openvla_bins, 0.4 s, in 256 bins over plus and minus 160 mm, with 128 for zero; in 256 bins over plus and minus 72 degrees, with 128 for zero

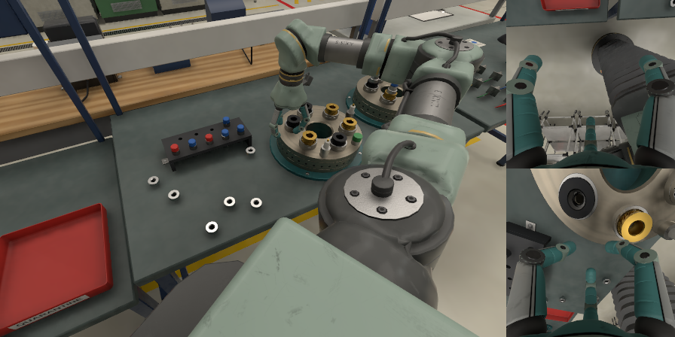R 93 -120 714, 0 66 75, 32 71 -63, 50, tips 0 -33 146, 29 16 146, -28 17 146. L -342 129 175, 0 66 75, 60 -60 53, 142, tips 0 82 147, 71 -41 147, -71 -41 147. Base. Head -53 49. Camera 582, 0 -66 -75

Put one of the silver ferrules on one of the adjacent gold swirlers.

93 134 146 128 146 148 89 128 128 128 128 128 128 128 128 128 128 128 128 128 128 128 255 128 128 128 128 128 128 128 128 128 128 128 128 128 128
